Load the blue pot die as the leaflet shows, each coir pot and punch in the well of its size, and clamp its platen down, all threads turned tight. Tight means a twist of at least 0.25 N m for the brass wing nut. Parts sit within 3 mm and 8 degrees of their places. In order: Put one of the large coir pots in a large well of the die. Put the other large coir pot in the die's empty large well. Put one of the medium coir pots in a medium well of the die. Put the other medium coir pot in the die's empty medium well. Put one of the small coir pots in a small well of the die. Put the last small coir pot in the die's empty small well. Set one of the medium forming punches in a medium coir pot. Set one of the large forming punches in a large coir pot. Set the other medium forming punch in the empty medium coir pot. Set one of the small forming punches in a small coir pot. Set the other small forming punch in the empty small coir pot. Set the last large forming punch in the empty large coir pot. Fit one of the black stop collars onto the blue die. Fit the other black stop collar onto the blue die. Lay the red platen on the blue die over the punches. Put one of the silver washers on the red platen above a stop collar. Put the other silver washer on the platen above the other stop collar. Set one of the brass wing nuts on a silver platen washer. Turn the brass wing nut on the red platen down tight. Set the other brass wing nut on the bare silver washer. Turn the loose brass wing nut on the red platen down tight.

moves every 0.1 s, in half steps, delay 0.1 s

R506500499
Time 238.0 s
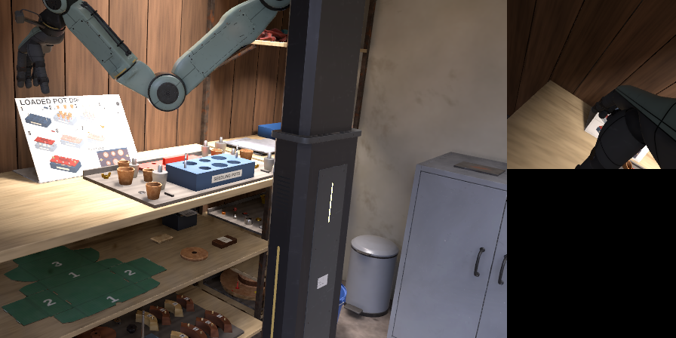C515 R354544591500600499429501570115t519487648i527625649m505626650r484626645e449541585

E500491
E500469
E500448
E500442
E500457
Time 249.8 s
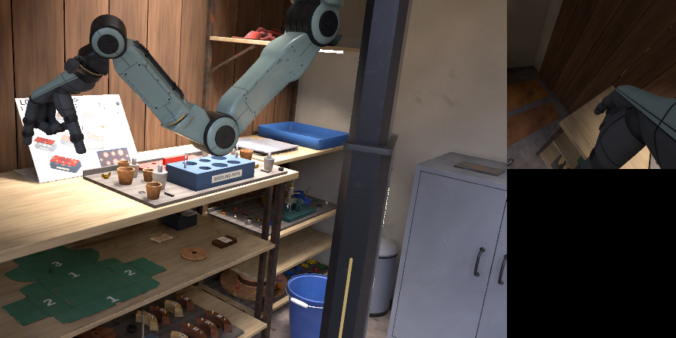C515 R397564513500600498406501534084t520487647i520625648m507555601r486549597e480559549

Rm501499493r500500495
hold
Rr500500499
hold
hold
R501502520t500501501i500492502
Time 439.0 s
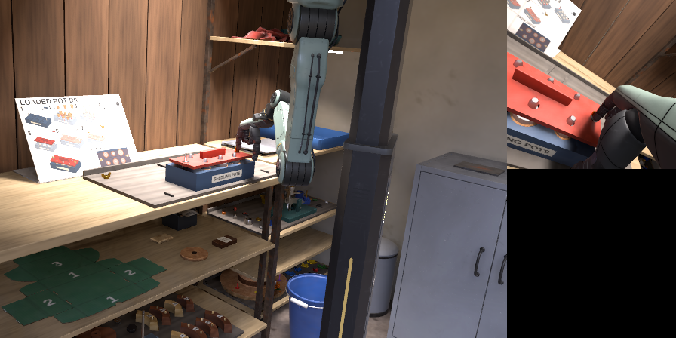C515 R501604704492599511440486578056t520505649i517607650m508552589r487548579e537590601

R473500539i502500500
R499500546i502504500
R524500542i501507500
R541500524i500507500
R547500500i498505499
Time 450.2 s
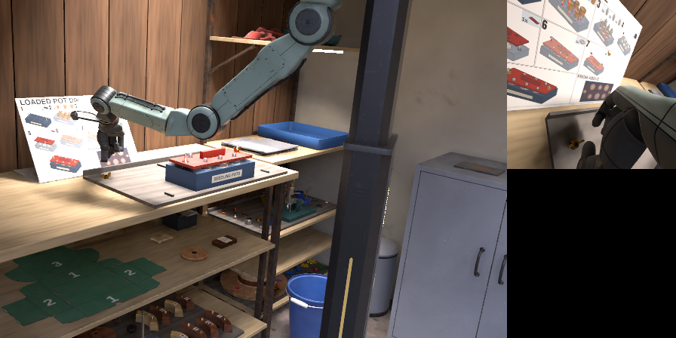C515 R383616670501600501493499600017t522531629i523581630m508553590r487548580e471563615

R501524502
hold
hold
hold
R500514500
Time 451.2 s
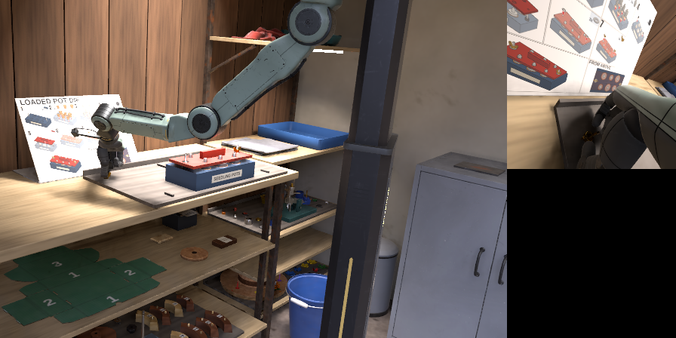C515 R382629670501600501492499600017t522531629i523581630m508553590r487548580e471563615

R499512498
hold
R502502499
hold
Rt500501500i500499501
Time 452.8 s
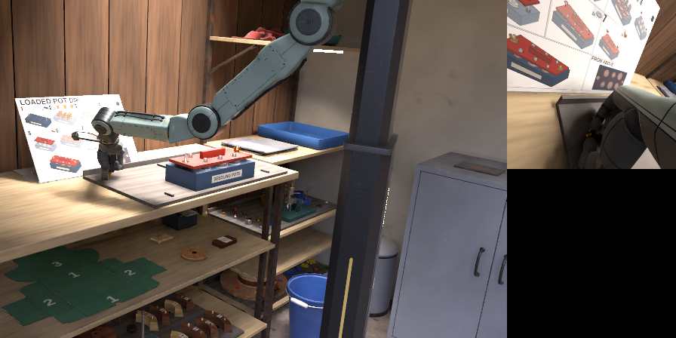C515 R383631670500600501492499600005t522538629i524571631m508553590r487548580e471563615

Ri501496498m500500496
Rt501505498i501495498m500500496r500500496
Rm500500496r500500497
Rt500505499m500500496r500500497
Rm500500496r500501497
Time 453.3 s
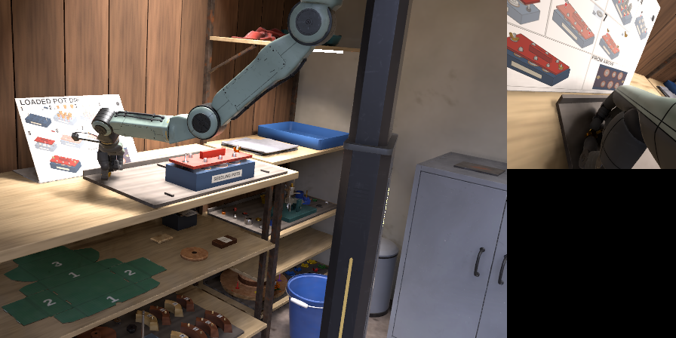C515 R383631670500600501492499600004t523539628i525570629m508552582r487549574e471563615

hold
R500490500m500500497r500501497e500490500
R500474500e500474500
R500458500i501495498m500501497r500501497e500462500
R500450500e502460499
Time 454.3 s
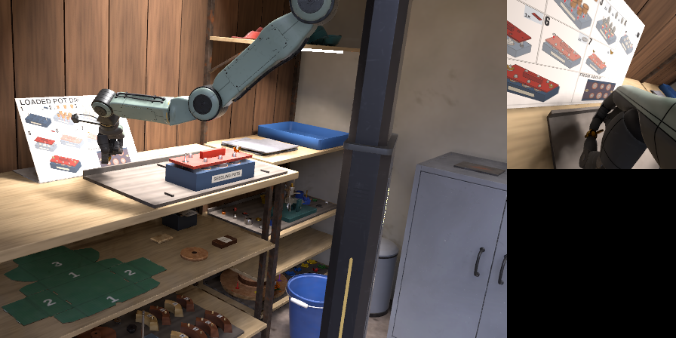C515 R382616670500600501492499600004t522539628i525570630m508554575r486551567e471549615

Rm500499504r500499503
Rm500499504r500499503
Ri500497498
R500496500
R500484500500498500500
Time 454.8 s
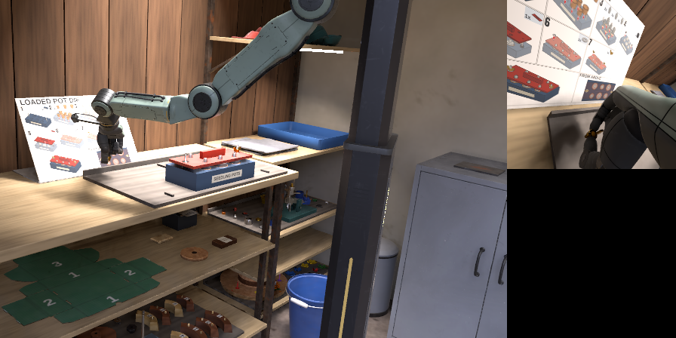C515 R382616670500600501492499600004t522538628i524570631m508553580r486551571e471548615

R500466500500496500500
R506452499500486500500
R512444501500472500500
R521444501500466500500m500500501r500499501
R530450501500464500500t501503499i501496498m500501500r500499500
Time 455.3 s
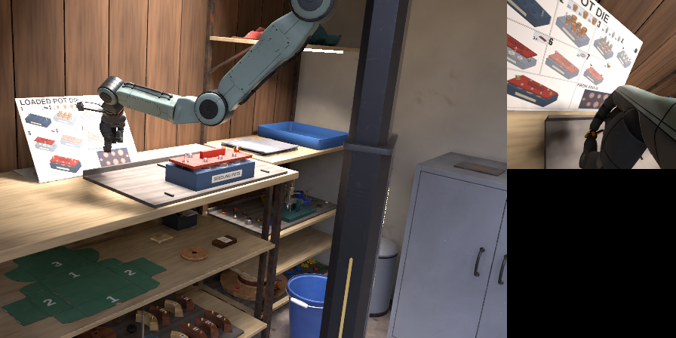C515 R384605670500600502477498597004t522538628i524570630m508553580r486551571e476552614

R535460498500464500500t501504499m500501498r500500499
R538468499500464500500i501495498r500501498
R540474500500462500500t501505499m500500497r500501498
R543480500500464500500r500501498
R542484499499464498500t500506498i501494497r500501498
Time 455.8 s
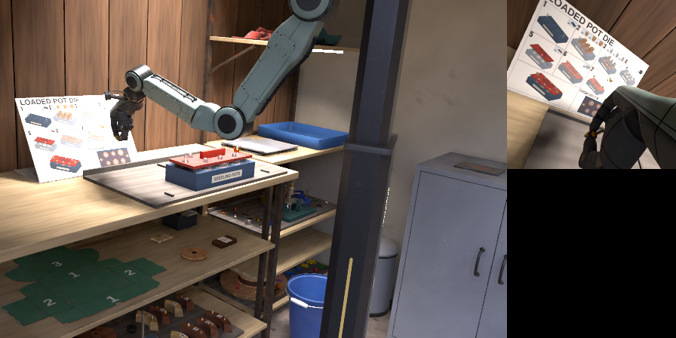C515 R394595669499600502444498583004t523539629i525570630m508554577r486551569e490562614

R542488499497464499500
R542492499498464501500
R542494499500464500500
R542494499500464500500
R542496499499462498500
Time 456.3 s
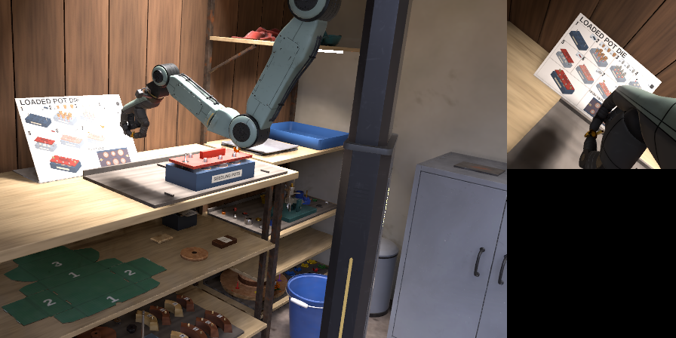C515 R406592669498600502419498559004t523539629i524570630m508554576r486552567e503567615

R542498499499462498500
R542498499500464500500
R543500500500464500500
R543500500499464498500
R542502499499464498500
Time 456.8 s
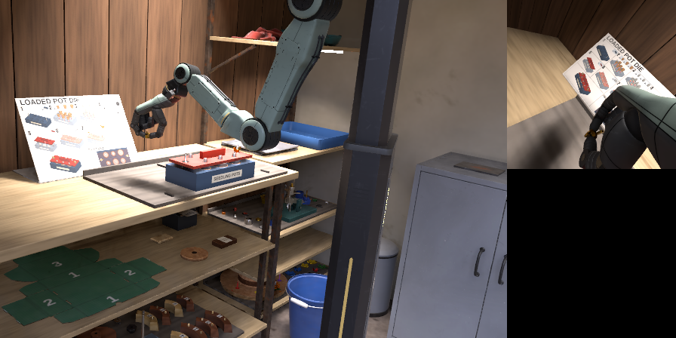C515 R418591669498600502403498526004t523539629i524570630m508554576r486552567e511570616

R542502499499464498500
R545502500499464498500
R545502500497464499500
R546504499497464499500
R546504499500464500500
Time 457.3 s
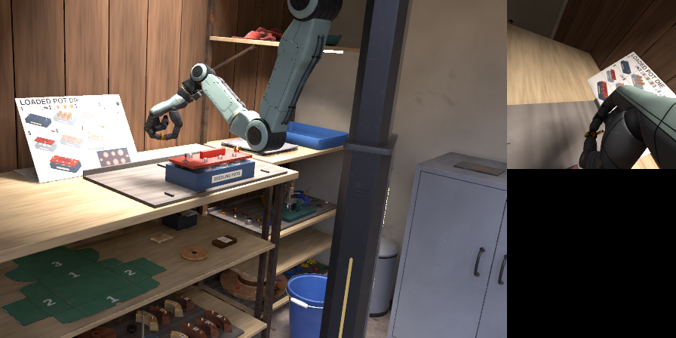C515 R431592668498600501400498491004t523539629i524570630m508554576r486552567e515570618

R549506500499464498500
R553510498499462498500
R554516499499464498500
R554522499499466498500
R539528498499474498500
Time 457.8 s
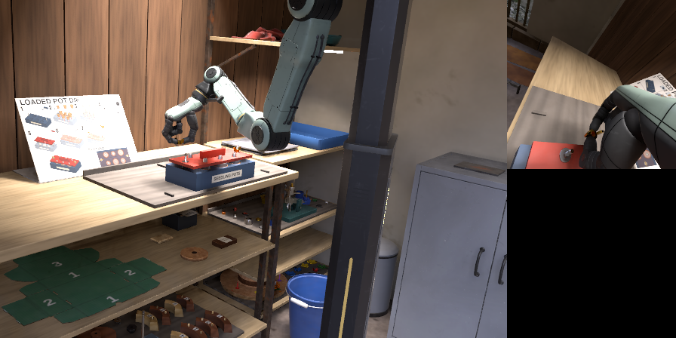C515 R445595668497600500410497457004t523539629i524570630m508554576r486552567e519570621

R521532498499482498500
R509524500501490497500
hold
hold
hold
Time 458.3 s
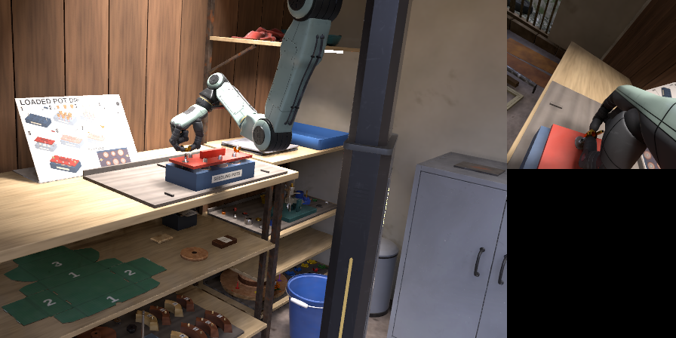C515 R450600668498600500416498446004t523539629i524570630m508554576r486552567e520571621

R500504500498500501500
R500508500496500505500
R501510502
R500510500
R500510500
R500508500
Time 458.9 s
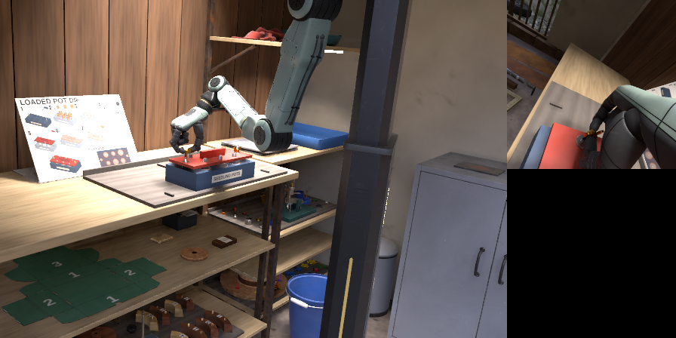C515 R450602668496600498416496446004t523539629i524570630m508554576r486552567e521571621

R500504500
hold
hold
R499510498
R499522498
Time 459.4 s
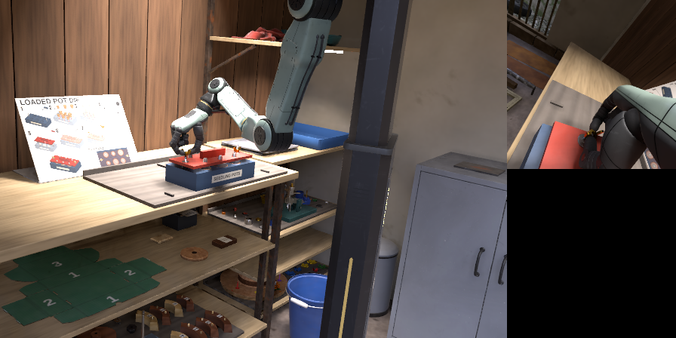C515 R449604668496600498416496446004t523539629i524570630m508554576r486552567e521571621

R500524500
R500518500
hold
hold
Rt501504499i501495498
R500500500t500501499i500498499
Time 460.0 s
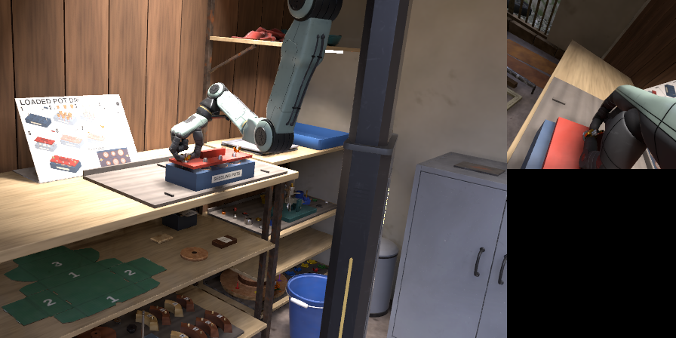C515 R449608668496600498416496446004t523539628i525570630m508554576r486552567e521571620

Rt500499500i500501500
R500498500
R500496500t500499500i500501500
R500494500t500499500i500501500
R500478500500504500500t500497500i500503499
R502462499500510500500t500494500i499509499m500499504r500499503
R504460498501520502500t500491500i498511500m500499508r500499506
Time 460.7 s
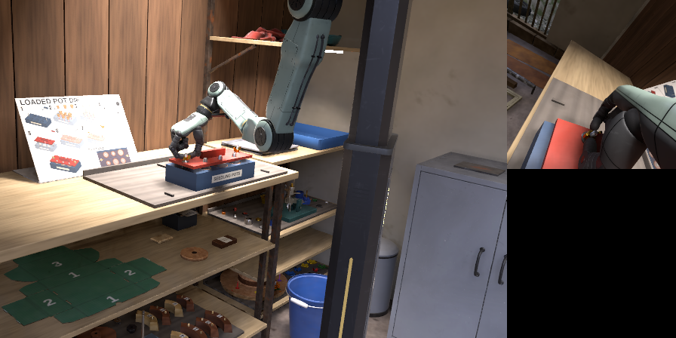C515 R449607668496600498415496447007t523537628i524572630m508554576r486552567e521571620

R506468499499532503500t499491500i498511501m500498509r500499506
R513478500498536501500t499490504i499510501m500500507r500499506
R520486499498536501500t496490510i498510507m500500505r500499505
R521492498499538503500t497490514i498508510r500498505
R524496499501538502500t499491514i498511516
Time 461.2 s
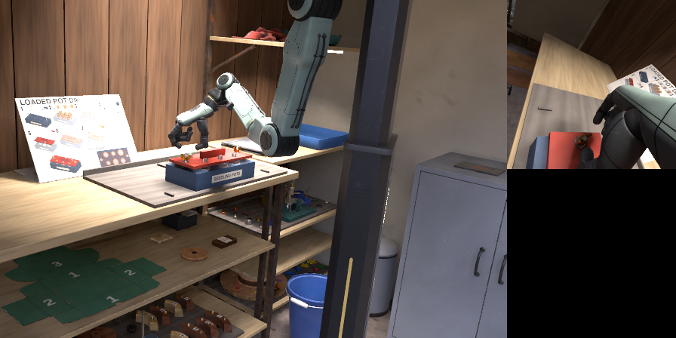C515 R452598668494600499404494474031t521521633i522590633m508552588r486550576e526573614

R524498499501536502500t501490510i499511513
R522498500499536503500t502490505i500507507m500500501
R525498501499538503500i500506502
R525500501501538502500t500497500
R526506498501536502500i500502500
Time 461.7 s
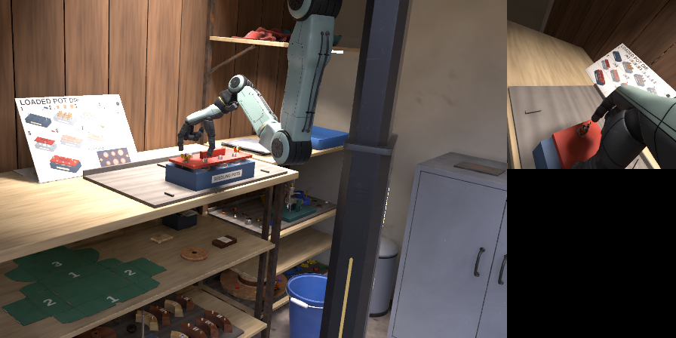C515 R459597668492600501401492510055t521505649i520605650m508552589r486548579e534575601

R523514497500534500500t499500500
R515528499500522500500
R506534499
R502524499
hold
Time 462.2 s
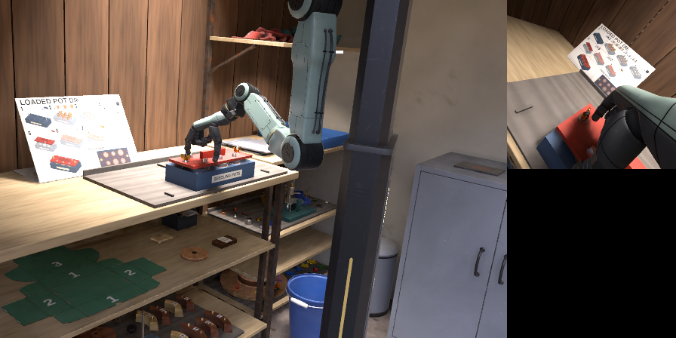C515 R464602668491600503406491534056t520505649i520607650m508552590r486548579e540576591

hold
R500498500
R500498500500502500500
hold
R507500492
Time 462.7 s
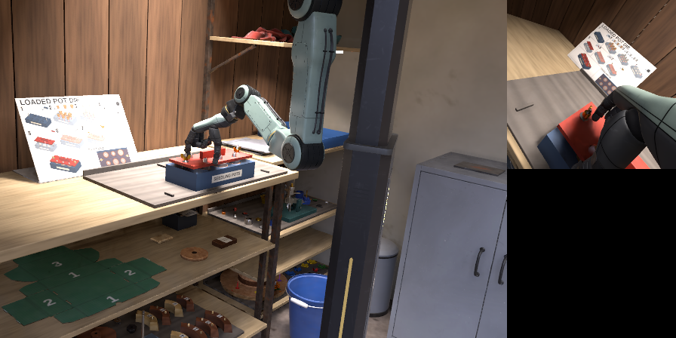C515 R464603668491600503406491534056t520505649i520607650m508552590r486548579e541576591

R522500477
R522502464
R505500457
R482500460
R461502473500498500500
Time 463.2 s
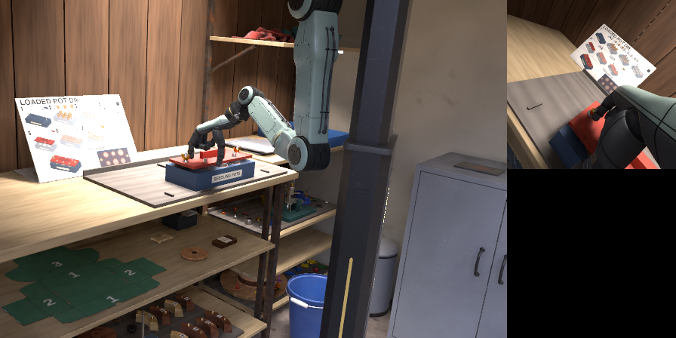C515 R467603661491600503407491535056t520505649i519608650m508552590r486548579e545575584

R454502494
R458500519i501503500
R474500538
R495500547i500506499
R519500542
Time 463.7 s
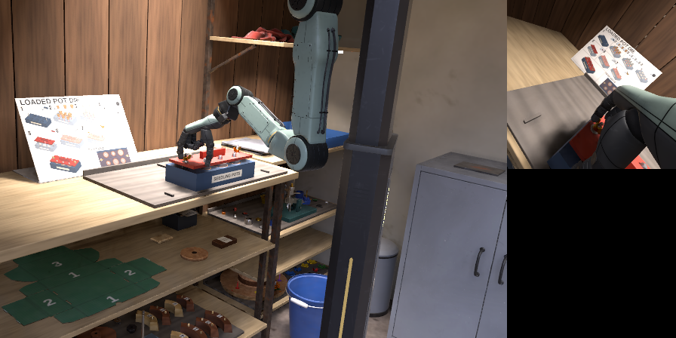C515 R458603662492600503406491534055t520505649i521605651m508552590r486548579e542576590

R540500526
R547500503i498500500
R542498476
R525500460i499496501
R501500454i500493501
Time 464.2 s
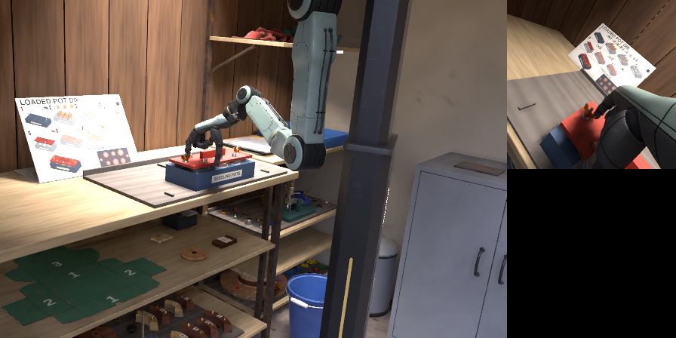C515 R466603666491600503406490534059t520505649i519614649m508552590r486548579e542575587

R479502459i501493501
R459502472i502495501
R453500495i503499500
R457500522
R475500540i502504500
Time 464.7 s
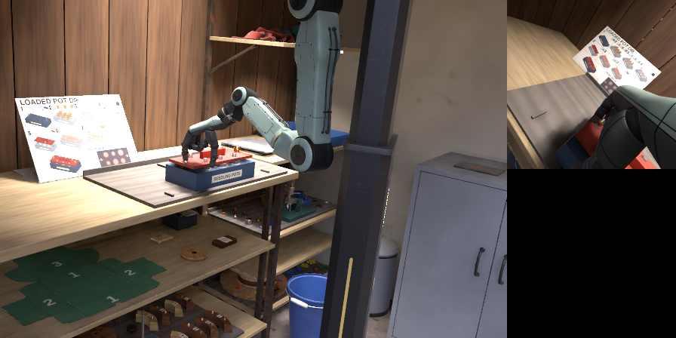C515 R461603658492600503407491534054t520505649i519602650m508552590r486548579e545575586

R499500546i500507500
R523500540i499507500
R541500524i498505499
R546500501i498501499
R540500477i498498500
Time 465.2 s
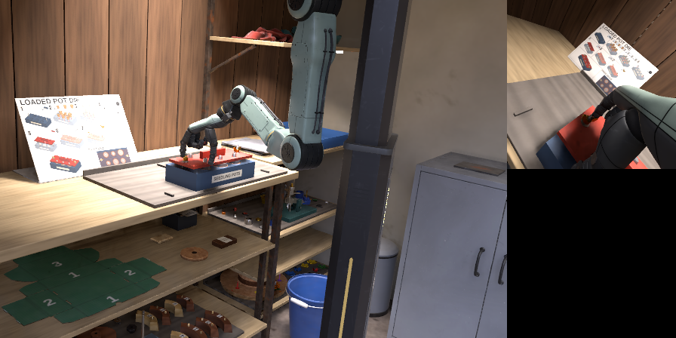C515 R462604668491600503406491533058t520505649i521612650m508552590r486548579e541576591

R523500461i498495500
R500500453i500493501
R478502457i501493501
R458502474i502495501
R453500500i503499500
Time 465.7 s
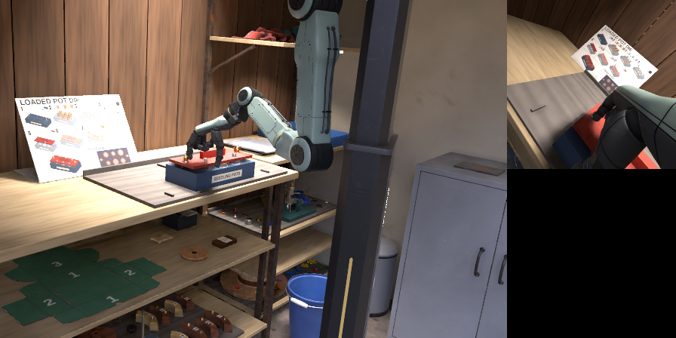C515 R466603659491600503407491535056t520505649i517606650m508552590r486548579e546575583

R458500524i502502500
R478500540i501505500
R501500546i500507500
R525500539i499506500
R542500521i499504500
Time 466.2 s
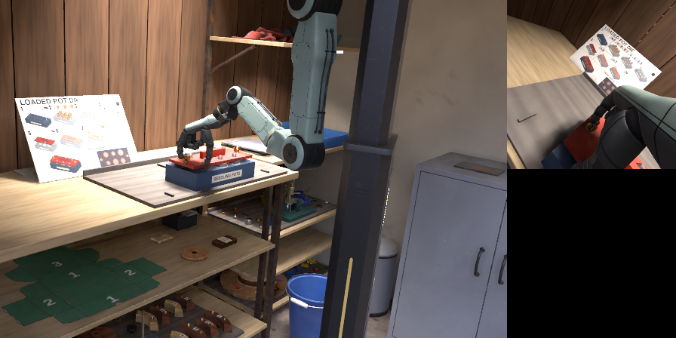C515 R458604664491600503406491534054t520505649i521604650m508552590r486548579e541576591

R547500499i498501500
R538500474i498498500
R521500458i499495500
R498500452i500493500
R475502459i502493501
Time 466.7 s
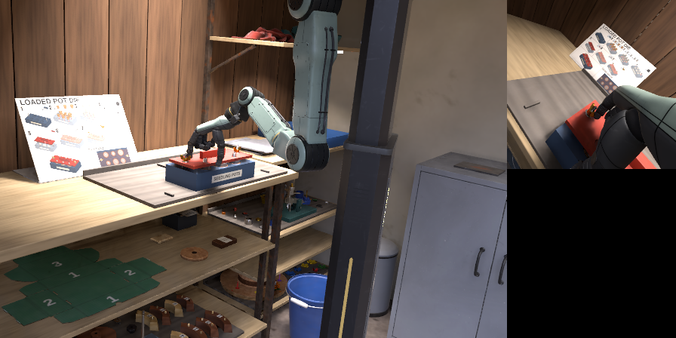C515 R467604663491600503407490534059t520505649i517612649m508552590r486548579e544575585

R457502477
R452502502
R460500527i502503500
R481500541
R506500546i500506499
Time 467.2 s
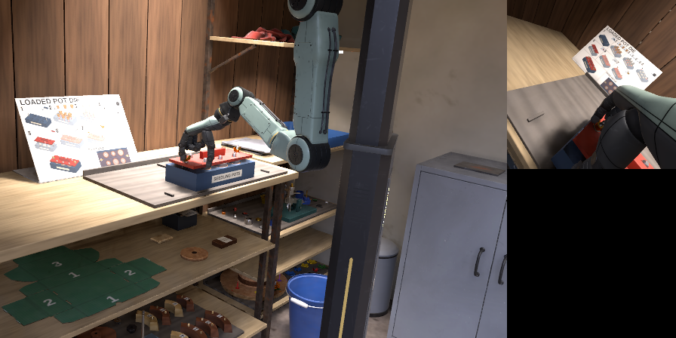C515 R458604660492600503406491534053t520505649i520602651m508552590r486548579e543575588

R528500537i499506499
R543498518i498504499
R545500495i498501500
R537500472i498498500
R519500459i499495501
